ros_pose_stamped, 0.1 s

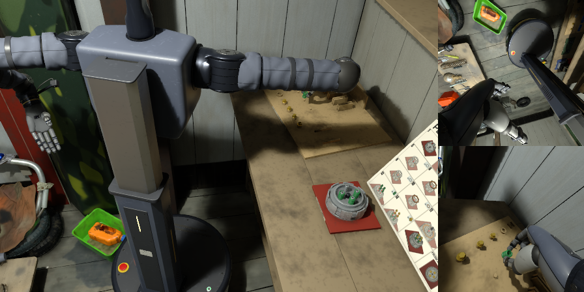R 525 -448 887, 8 13 -99, 61 77 15, 5, tips 15 32 124, 16 60 125, 6 45 63, -10 42 56, -22 41 51. L 11 377 912, -63 -77 -9, -1 -11 99, 96, tips 15 12 123, 21 -106 124, 4 -106 125, -13 -107 122, -28 -104 102. Base. Camera -802 -437 1798, 70 19 -69, 25 -97 -1
right_pose: {position: {x: 0.5245, y: -0.4482, z: 0.8870}, orientation: {x: 0.327, y: 0.942, z: 0.076, w: 0.014}}
right_gripper: {position: 0.0047}
right_thumb: {thumb_x: 0.0151, thumb_y: 0.0324, thumb_z: 0.1242}
right_index: {index_x: 0.0163, index_y: 0.0595, index_z: 0.1254}
right_middle: {middle_x: 0.0061, middle_y: 0.0447, middle_z: 0.0630}
right_ring: {ring_x: -0.0097, ring_y: 0.0421, ring_z: 0.0562}
right_little: {little_x: -0.0218, little_y: 0.0414, little_z: 0.0513}
left_pose: {position: {x: 0.0113, y: 0.3765, z: 0.9118}, orientation: {x: 0.703, y: -0.225, z: -0.244, w: 0.629}}
left_gripper: {position: 0.0960}
left_thumb: {thumb_x: 0.0151, thumb_y: 0.0120, thumb_z: 0.1231}
left_index: {index_x: 0.0211, index_y: -0.1057, index_z: 0.1242}
left_middle: {middle_x: 0.0040, middle_y: -0.1062, middle_z: 0.1253}
left_ring: {ring_x: -0.0125, ring_y: -0.1069, ring_z: 0.1215}
left_little: {little_x: -0.0281, little_y: -0.1044, little_z: 0.1022}
base: {forward: 0.0000, left: 0.0000, turn_left: 0.000}

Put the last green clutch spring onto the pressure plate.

right_pose: {position: {x: 0.4754, y: -0.4693, z: 0.8922}, orientation: {x: 0.351, y: 0.931, z: 0.096, w: 0.013}}
right_gripper: {position: 0.0000}
right_thumb: {thumb_x: 0.0160, thumb_y: 0.0427, thumb_z: 0.1212}
right_index: {index_x: 0.0177, index_y: 0.0498, index_z: 0.1223}
right_ring: {ring_x: -0.0098, ring_y: 0.0419, ring_z: 0.0563}
right_little: {little_x: -0.0214, little_y: 0.0414, little_z: 0.0513}
left_pose: {position: {x: 0.0111, y: 0.3765, z: 0.9118}, orientation: {x: 0.703, y: -0.226, z: -0.244, w: 0.629}}
